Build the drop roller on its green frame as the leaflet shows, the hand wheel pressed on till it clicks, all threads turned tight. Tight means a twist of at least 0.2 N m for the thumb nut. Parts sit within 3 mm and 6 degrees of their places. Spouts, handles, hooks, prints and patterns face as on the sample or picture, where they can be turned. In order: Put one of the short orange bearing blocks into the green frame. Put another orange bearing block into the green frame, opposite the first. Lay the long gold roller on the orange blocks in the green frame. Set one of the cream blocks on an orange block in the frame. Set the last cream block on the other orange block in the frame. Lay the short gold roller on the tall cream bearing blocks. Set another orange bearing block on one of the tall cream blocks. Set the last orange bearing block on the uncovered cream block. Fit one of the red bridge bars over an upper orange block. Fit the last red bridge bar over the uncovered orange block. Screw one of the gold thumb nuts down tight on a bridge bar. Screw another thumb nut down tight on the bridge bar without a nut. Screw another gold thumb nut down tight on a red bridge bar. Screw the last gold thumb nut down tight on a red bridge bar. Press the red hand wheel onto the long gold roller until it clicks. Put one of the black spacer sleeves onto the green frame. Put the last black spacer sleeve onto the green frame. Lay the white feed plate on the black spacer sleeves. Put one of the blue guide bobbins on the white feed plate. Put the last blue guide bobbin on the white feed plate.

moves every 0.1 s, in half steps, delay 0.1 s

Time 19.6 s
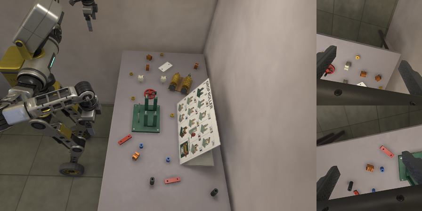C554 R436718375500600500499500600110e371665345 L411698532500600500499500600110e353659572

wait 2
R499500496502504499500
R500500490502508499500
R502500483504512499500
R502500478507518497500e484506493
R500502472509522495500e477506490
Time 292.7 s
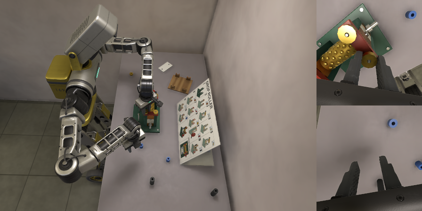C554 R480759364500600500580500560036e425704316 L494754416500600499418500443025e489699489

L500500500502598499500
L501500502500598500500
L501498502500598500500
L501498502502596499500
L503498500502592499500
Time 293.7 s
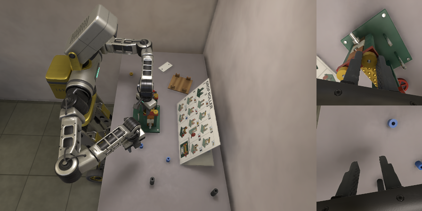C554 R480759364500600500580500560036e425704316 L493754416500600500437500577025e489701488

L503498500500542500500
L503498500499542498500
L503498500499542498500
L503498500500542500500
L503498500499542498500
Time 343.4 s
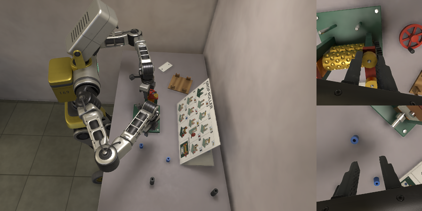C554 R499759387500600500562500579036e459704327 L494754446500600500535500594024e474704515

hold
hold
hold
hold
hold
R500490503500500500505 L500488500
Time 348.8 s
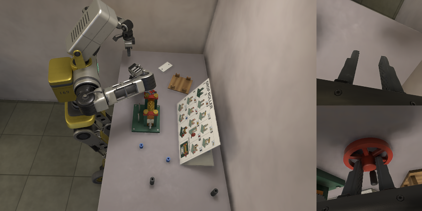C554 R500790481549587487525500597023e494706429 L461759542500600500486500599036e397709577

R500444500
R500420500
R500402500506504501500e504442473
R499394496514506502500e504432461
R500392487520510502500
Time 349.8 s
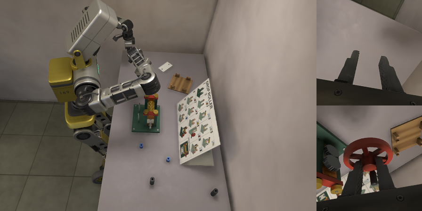C554 R500746473545589505538476589023e497682403 L461759542500600500486500599036e397709577

R501448409538522513500e483506344
R502460403541522516500e468526336
R501472399541522519500e449542331
R501482396539522520500
R501490396539524523500
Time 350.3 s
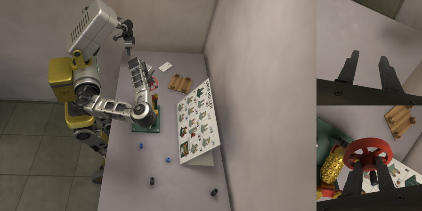C554 R500733449537588530558453566023e490685361 L461759542500600500486500599036e397709577

R501494396540522524500
R501500396540522527500
R502508393539522530500
R501518396536520532500
R503528398533518532500
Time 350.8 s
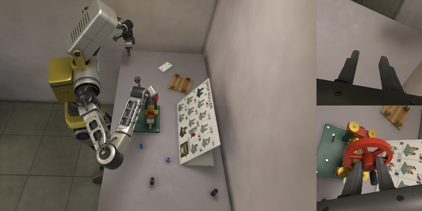C554 R500732421525579556580451534023e457704326 L461759542500600500486500599036e397709577

R502544406531516532500e391536480
R502558416531514532500e416524488
R500574433529512533500e449514497
R498590450526510533500
R499600470522508531500
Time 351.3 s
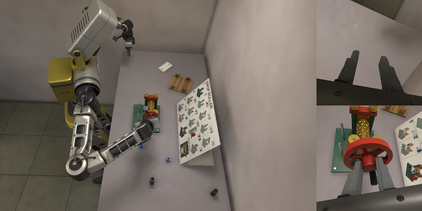C554 R500745397512565575596472509023e431712320 L460759542500600500486500599036e397709577

R500604487520508528500
R498600501516506523500
R498590510513504520500
R498570514507502515500
R501550517505502509500
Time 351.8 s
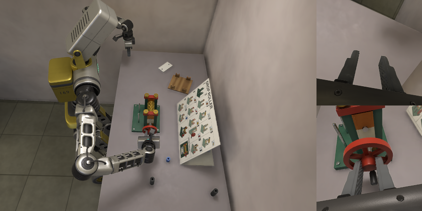C554 R500772394503552585600495499023e439711321 L461759542500600500486500599036e397709577

R501526520
R499508518501500502500
R499498511
hold
R501498502
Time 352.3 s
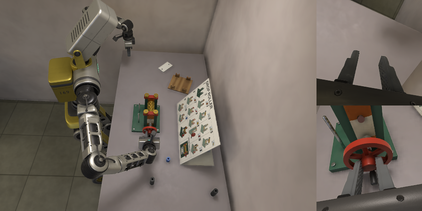C554 R500779399501550586600500499023e446711323 L461759542500600500486500599036e397709577

hold
hold
R501498502
R502498506
R502498509
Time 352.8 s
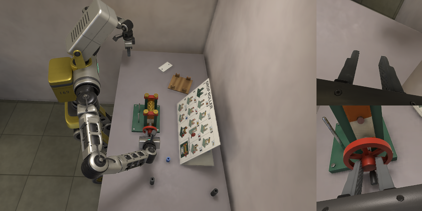C554 R500778399501550586600500499023e447711323 L461759542500600500486500599036e397709577

R500500510
R500500510
R500500510
R500500510
R499500511
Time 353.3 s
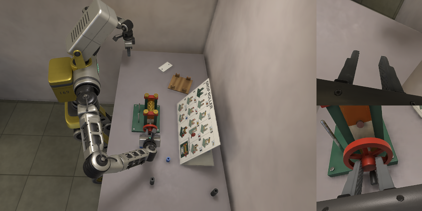C554 R501779402501550586600500499023e448711323 L461759542500600500486500599036e397709577

R499498511
R500498510
R500498510
R499498511
R499498508
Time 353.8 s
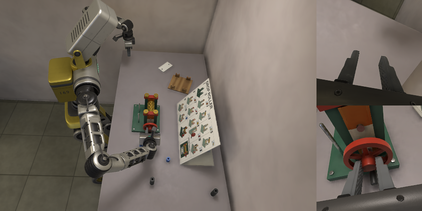C554 R501779404501550586600500498023e450711323 L461759542500600500486500599036e397709577

hold
hold
hold
R501498504
R500498510
R500498513
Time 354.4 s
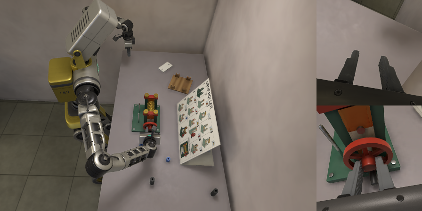C554 R501779406501550586600500499023e450711324 L461759542500600500486500599036e397709577

R500498513
R500498516
R501498520
R499498524
R500498526
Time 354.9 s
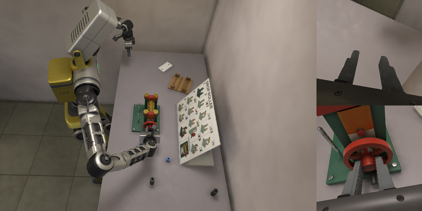C554 R501779407501551586600500499023e452711324 L461759542500600500486500599036e397709577

R500498528
R500496528503498500500
hold
hold
R499496518
R500496513
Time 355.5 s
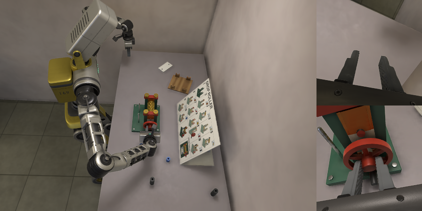C554 R501779407501551586600500499023e452711324 L460759542500600500486500599036e397709577

R499496506
R500496500
R501496494
R500496490
R500498490
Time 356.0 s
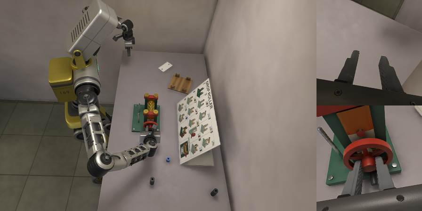C554 R501779407501551586600500499023e452711324 L461759543500600500486500599036e397709577

R499498493 L500500497
L500500500
hold
R499496496
R500496500
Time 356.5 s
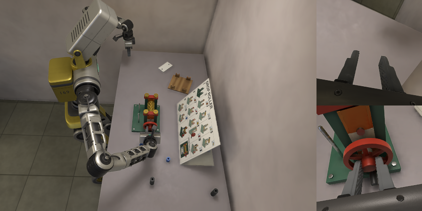C554 R501779406501550586600500499023e451711324 L461759543500600500486500599036e397709577

R499498506500500500510
R499498506500500500507
hold
hold
hold
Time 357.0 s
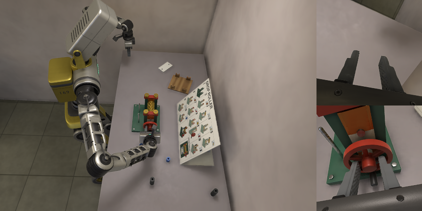C554 R501778407501550586600500499033e451711324 L461759542500600500486500599036e397709577

hold
hold
hold
R499494493
R499486480500500500506
R499472457497498497500
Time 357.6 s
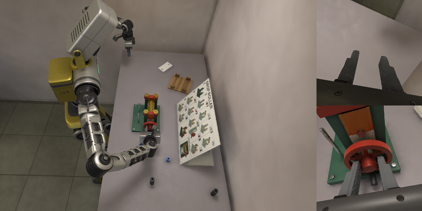C554 R501777406501550587600500499030e451711324 L461759543500600500486500599036e397709577

R501460438493492495507
R507460420483474485500
R513470408474458477507
R516482405469448474500
R514492409467444475500
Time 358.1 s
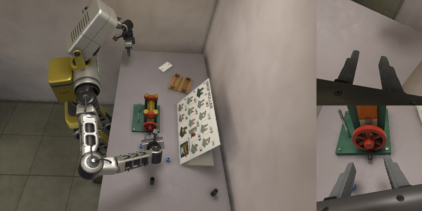C554 R502768386490563577597489521050e443710322 L461759542500600500486500599036e397709577

R514496415470440478500
R513498418474438480500
R513500420476436483500
R512502419477434488500
R514502415478432492500
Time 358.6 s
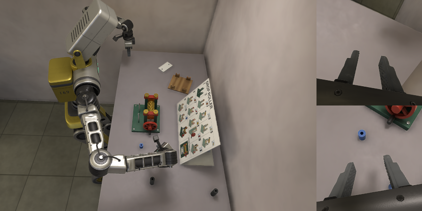C554 R506767363469582547567484572050e452709324 L461759542500600500486500599036e397709577

R514502412481432495500
R514504412484434500500
R514508412485438504500
R510514420488448504500
R507518435491460505500
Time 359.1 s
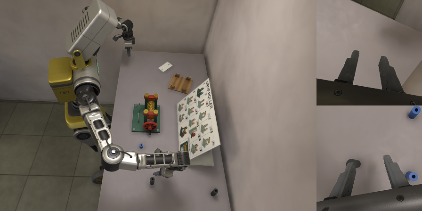C554 R509768340453588511516496599050e463708329 L461759542500600500486500599036e397709577

R502520458495474504500
R499518480497486503500
R499512493497494500500
hold
hold
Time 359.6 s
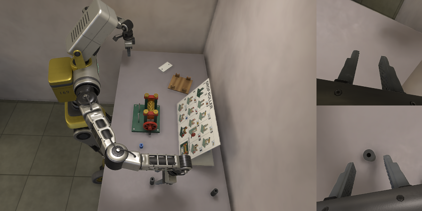C554 R509772332450587500499500600050e466709331 L461759542500600500486500599036e397709577

hold
R494512499
R487524500
R482534499
R479540499
R480534501
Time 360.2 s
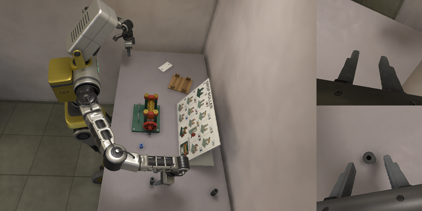C554 R507777332450587499499500600050e465709330 L461759542500600500486500599036e397709577

R487522500
R494510499
hold
hold
R501500502500500500460
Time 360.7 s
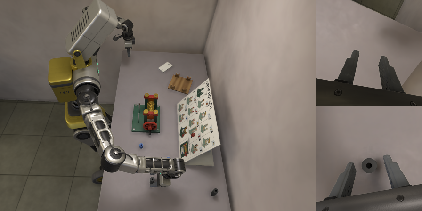C554 R504782332450587500499500600050e463710329 L461759542500600500486500599036e397709577

R501500502500500500460
R500500500500500500465
hold
hold
hold
R500488500
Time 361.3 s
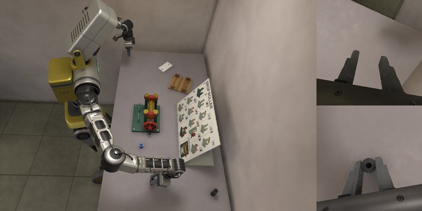C554 R504782332450587500499500600022e463710329 L461759542500600500486500599036e397709577

R500474503500498500500
R498454510503490497500
R495436519505480493500
R488430543507468489500
R480436565510458487500
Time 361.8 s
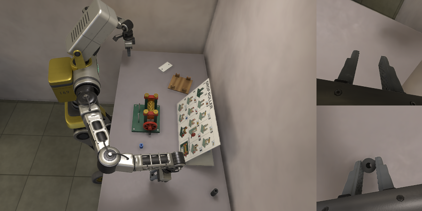C554 R503771335454589497489498599022e459709327 L461759542500600500486500599036e397709577

R477446580510450487500
R476456586510444487500
R476466588507438487500
R475472587506436488500
R476476586504436489500
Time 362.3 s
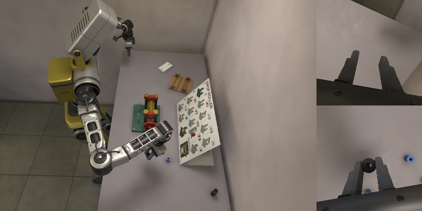C554 R497758357472594483441496580022e453708325 L461759542500600500486500599036e397709577

R478480587502436490500e531484513 Le501500502
R479484586499436493500e543482522
R478484584495436494500e555476530 Le501500502
R478484584492436496500
R478484587490436498500
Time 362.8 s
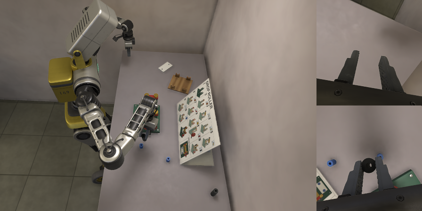C554 R491753380494595471406504533022e463704329 L461759542500600500486500599036e397709577

R476486591489436499500
R477486596486438498500e593444600
R476486598484442500500e585418622
R477488596483446501500e566408640
R479494589484456503500e546424637
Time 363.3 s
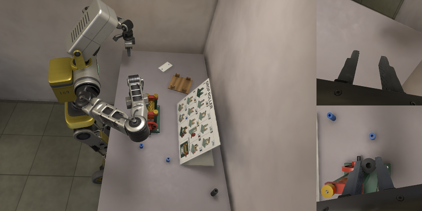C554 R485749405515591460403505475022e486690353 L461759542500600500486500599036e397709577

R486498578488466502500e525442626
R493508562491476502500e517468594
R500518541493486501500
R506520521497494500500
R508516507
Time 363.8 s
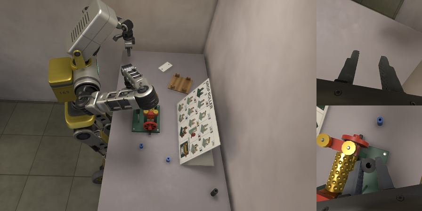C554 R483751421524586456412500452022e495678382 L461759542500600500486500599036e397709577

R504510499
hold
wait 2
R500502500500498500500
R500506500
R500510500
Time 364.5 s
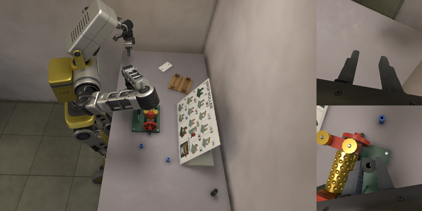C554 R483753421525587456413500451022e495679383 L461759542500600500486500599036e397709577

R500512500
R500512500
R500510500501500502500
R500508500
hold
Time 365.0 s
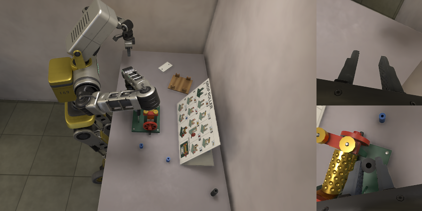C554 R483756421524587457413500451022e496681384 L461759542500600500486500599036e397709577

hold
hold
R500508500
R500520500
R500534500
R500544500
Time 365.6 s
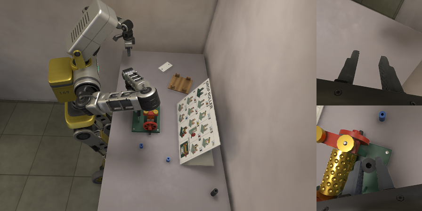C554 R483759421524587457413500451022e497682384 L461759542500600500486500599036e397709577

R500550500
R498550501
R498546501
R500542500
R500534500
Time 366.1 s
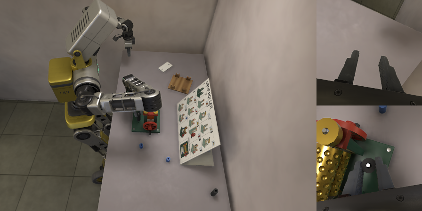C554 R483771422524587457413500451022e500691388 L461759542500600500486500599036e397709577

R500526500e503510510
R500518500
R500512500500500500510
R500506500500500500508
R500502500
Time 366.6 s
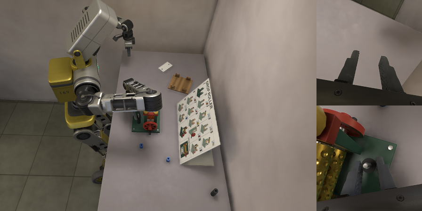C554 R483778421524587457413500451032e501694391 L461759542500600500486500599036e397709577

hold
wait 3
R500488500500500500507
R500472500500500500513
R500448500
R499426498500500500507
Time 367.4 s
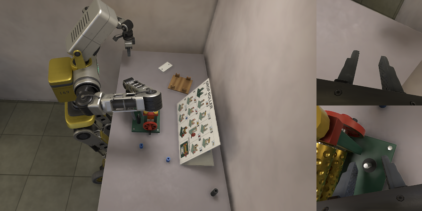C554 R483775422524587457413500451043e500693390 L461759542500600500486500599036e397709577

R500406500
R503396497
R513402484499498498500
R526418469499496498500
R549450446499494498500e461470419
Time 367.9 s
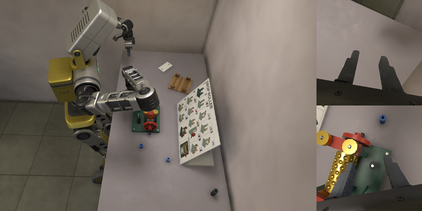C554 R484751420525587457413500450050e495679380 L461759543500600500486500599036e397709577

R568478428497492497500e455482405
R573494418497490497500e455508403
R575500417496490495500e458528403
R577504417496488495500e457538411
R577506417496486495500e456548420
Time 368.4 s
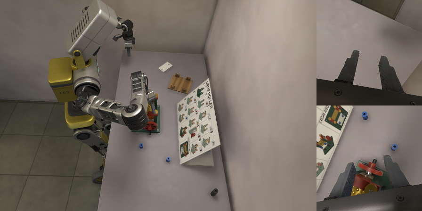C554 R501744402530586458417502444050e483678355 L461759542500600500486500599036e397709577

R577506417495486494500e456552425
R577508417495486494500e454548437
R577510417495486494500e453544445
R577510417494486492500e457546453
R577510417494484492500e463550463
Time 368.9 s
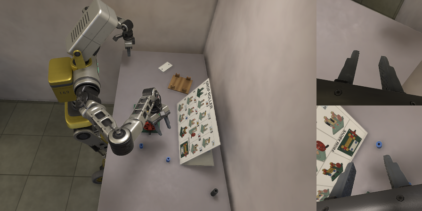C554 R521746380539583460425503434050e471690337 L461759542500600500486500599036e397709577

R577512417492484493500e465542469
R577514417492486493500
R579514419495486494500
R579518419495486494500
R577520417494486492500
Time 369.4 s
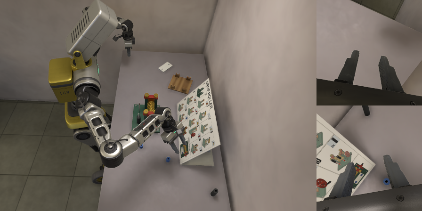C554 R541749358548579462435503424050e463700329 L461759542500600500486500599036e397709577

R576524419492486493500
R575528421492486493500
R575534424495488494500
R572540427495488494500
R567548433493490495500
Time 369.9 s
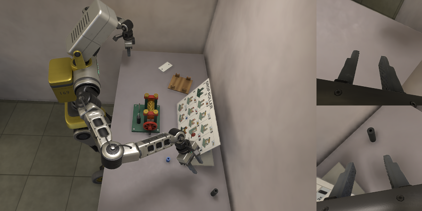C554 R561756337556574464444502417050e464702330 L461759542500600500486500599036e397709577

R560554444495492497500e540518524
R547554460496494495500 L500500500
R530552473497496497500
R518540488
R509526495499498498500
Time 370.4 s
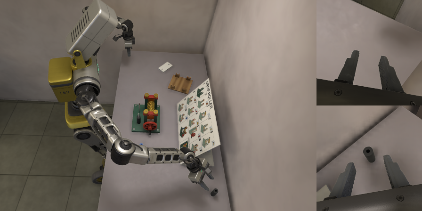C554 R575769323561571465450500413050e473706336 L461759542500600500486500599036e397708577

R504512499
hold
hold
hold
R506506498
R515514496
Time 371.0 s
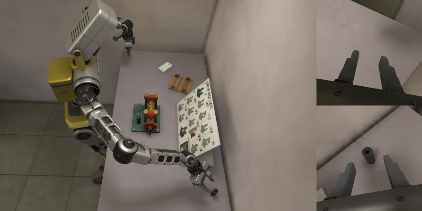C554 R576772322562571465451500413050e475707337 L461759542500600500486500599036e397708577

R524522491
R528530487
R527530486
R523526487
R518518491
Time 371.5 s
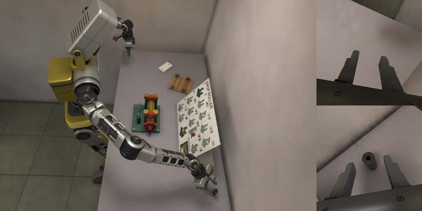C554 R582779320562571465451500413050e482711343 L461759542500600500486500599036e397708577

R511512494
hold
R502500499
hold
R500500500500500500460
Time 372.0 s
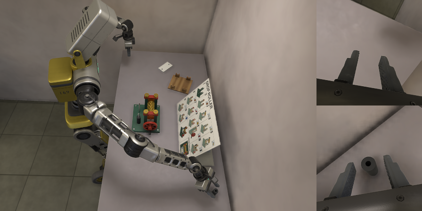C554 R585781318562571465451500413050e485715347 L461759542500600500486500599036e397708577

R500500500500500500460
R500500500500500500468
hold
R500500500
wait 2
R500488500
